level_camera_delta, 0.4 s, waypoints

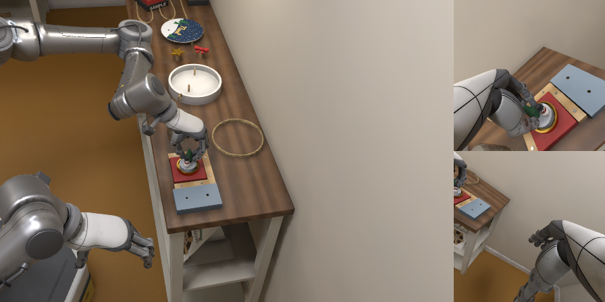R -153 792 449, 0 100 0, 98 0 19, 104, tips 9 -10 133, 25 112 135, 7 113 135, -11 113 131. L -26 931 845, 0 100 0, -100 0 -7, 15, tips 16 -32 134, 26 -65 135, 6 -62 134, -11 -47 60. Camera 995, 6 73 68, 100 -8 0

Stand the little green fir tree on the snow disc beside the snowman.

R499500500 L499489500500500500512t499507500i500490500m500488500r500502503
